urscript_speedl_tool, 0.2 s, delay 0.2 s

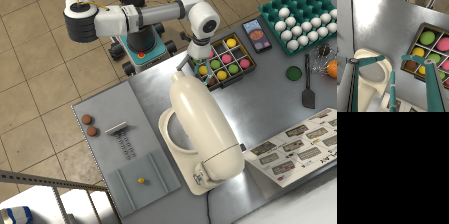R 67 1088 457, -7 96 -28, 96 14 26, 57, tips 0 -35 199, 30 18 199, -31 17 199. Base. Camera 1189, -3 96 28, 100 3 0

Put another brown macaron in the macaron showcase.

speedl(in_tool([0.044, -0.231, 0.022, -0.16, 0.09, -0.36]), a=5)
rq_move(172)
set_thumb([0.000, 0.000, 0.000])
set_index([0.000, 0.000, 0.000])
set_middle([0.000, 0.000, 0.000])
set_base([0.000, 0.000, 0.00])
